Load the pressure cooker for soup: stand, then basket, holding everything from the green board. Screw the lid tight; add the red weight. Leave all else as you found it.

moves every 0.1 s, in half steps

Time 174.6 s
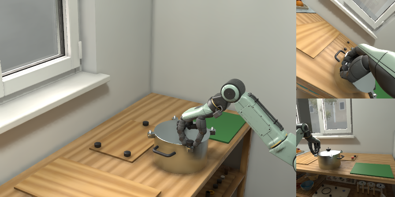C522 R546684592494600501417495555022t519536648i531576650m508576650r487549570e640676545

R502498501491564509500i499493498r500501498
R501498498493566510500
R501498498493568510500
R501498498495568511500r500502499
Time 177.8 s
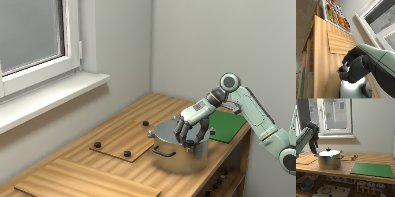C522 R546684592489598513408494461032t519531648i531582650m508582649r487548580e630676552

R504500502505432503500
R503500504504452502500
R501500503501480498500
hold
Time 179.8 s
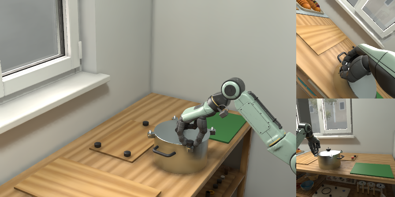C522 R545684592496600503407495536022t520536648i530576649m508577650r487548574e638676546

R502498501489566508500r500501497
R502498501489564508500r500501497
R502500501491564509500
R503500499493566510500r500501497
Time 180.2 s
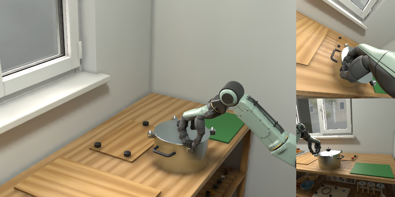C522 R545684592490600499436495576022t520536649i531576650m508576650r487549571e641676546

R503498499493568510500
R501498498495570509500
R501500498497570510500r499502499
R502500496498572508500
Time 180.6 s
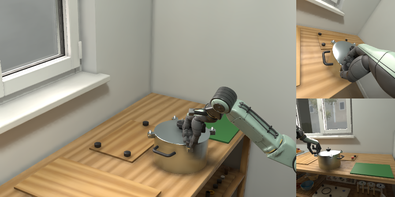C522 R545684592482598503484494598022t519536649i531576650m508576650r487551568e637676548

R500498496499566506500
R499498497499540502500
hold
hold
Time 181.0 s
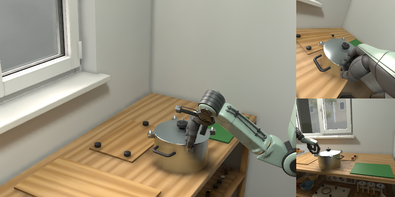C522 R545684592482598508516494599022t519536648i531577650m508577650r486552568e628676549

R500498500500496500500t501504499i499497499m500497499
R500498500500494500500t500501500i500499500m500499500
R500498500500490500500t499500500i500501500m500501500
R500498500500482500500t500499500
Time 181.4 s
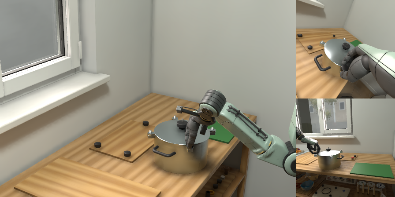C522 R545684592482598508512494599024t519535649i531577650m508577650r486552568e629676549

R500500500499464497500i500501500m500501500
R501500503498446495500t500499500i500501500m500501500
R501498503501436494500t500497500i500503500m500504500
R499500502504432493500
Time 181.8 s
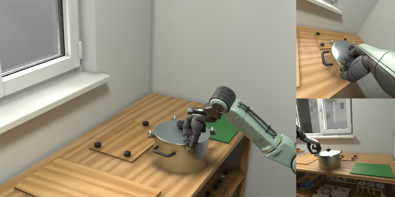C522 R545684592484599501474495597027t519533649i531579650m508579650r486552568e637676548

R497500501505432491500r500500501
R497500501507434490500r500498505
R500500500509434491500r500499506
R500500500509434491500m500499500r500499506
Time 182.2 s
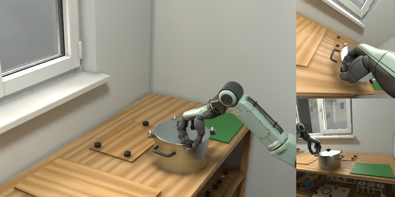C522 R545684592492600499430495571031t519532649i531581650m508582650r486551572e641676546

R500500500510434494500t500499500r501499506
R498500499512434495500r501498505
R500502500513434496500r501498504
R501500498513432496500r500499502
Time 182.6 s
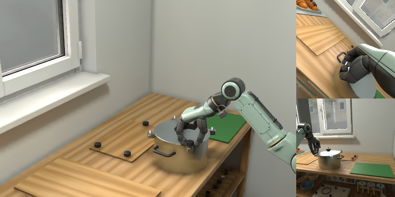C522 R545684592496600506404494527031t519531649i531581650m508581650r487549579e638676546

R501500498513432497500
R502500501512430499500
R502500501511430501500
R502500501510430503500
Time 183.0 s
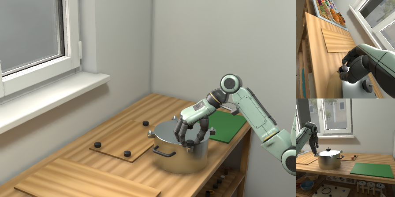C522 R545684592491599512404495473032t519531649i531581650m508581650r487548579e631676550

R502500501507430504500
R504500502505432503500
R504500502504452502500
hold
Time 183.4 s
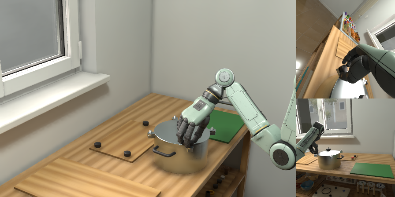C522 R546684592482598511427494432032t519531649i531581650m508581650r487548579e624675558

hold
hold
hold
Rt501503500i500497500m500498500
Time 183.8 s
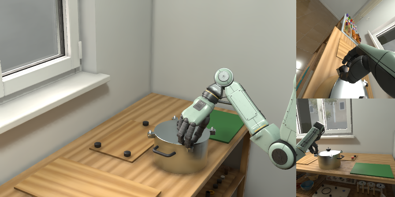C522 R546684592483598511427495431032t519531649i531581650m508581650r487548579e624675559

R500502500501504498500t501505500i500494500m500495500
R498502499499508497500i500494500
R498500499498512499500t500504500i500494500m500495500
R500500500498520499500t500499500i500499500m500495500
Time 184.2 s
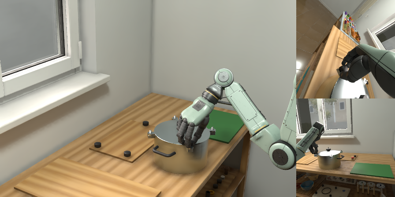C522 R545684592484598511424495436024t519533649i531576651m508577650r487548579e624675558

R500500500498530499500t500503499i499498499m500499499
R498500499496548498500t501507498i499496498m500498498r500500499
R498500499493566496500t502511497i499494498m500496498r500500496
R498500499490574497500t502510498
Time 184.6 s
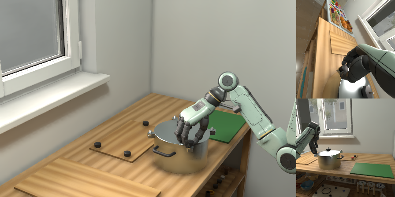C522 R545684592491599512406495467023t518534648i531575650m508576649r487548578e630676552

R498498499489574499500t502510498r500500496
R499498502488572501500r500500497
R499500502487570503500t503510498m500495498r500500497
R500500500487570504500r500501497
